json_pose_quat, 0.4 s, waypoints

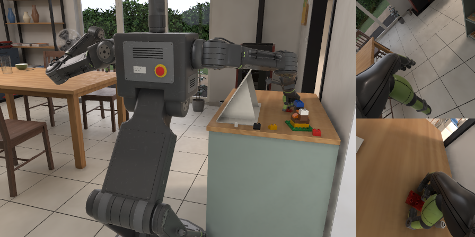R 616 -498 810, -1 0 -100, 95 -31 -1, 27, tips 16 18 106, 16 76 108, 6 44 75, -10 40 66, -21 39 60. L 388 444 1028, 0 0 -100, -100 0 0, 96, tips 15 12 123, 21 -106 124, 4 -106 125, -13 -107 122, -28 -104 102. Base. Camera -1017 -465 1265, 89 33 -31, 35 -94 0
{"right": {"position": [0.616, -0.498, 0.810], "rotation": [0.002, -0.808, -0.589, 0.003], "gripper": 0.027, "thumb": [0.016, 0.018, 0.106], "index": [0.016, 0.076, 0.108], "middle": [0.006, 0.044, 0.075], "ring": [-0.010, 0.040, 0.066], "little": [-0.021, 0.039, 0.060]}, "left": {"position": [0.388, 0.444, 1.028], "rotation": [0.001, 0.707, -0.707, 0.000], "gripper": 0.096, "thumb": [0.015, 0.012, 0.123], "index": [0.021, -0.106, 0.124], "middle": [0.004, -0.106, 0.125], "ring": [-0.013, -0.107, 0.122], "little": [-0.028, -0.104, 0.102]}, "base": [0.000, 0.000, 0.000]}

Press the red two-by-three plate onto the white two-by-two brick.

{"right": {"position": [0.616, -0.498, 0.807], "middle": [0.006, 0.043, 0.074], "little": [-0.021, 0.039, 0.059]}, "left": {"position": [0.388, 0.444, 1.027]}}
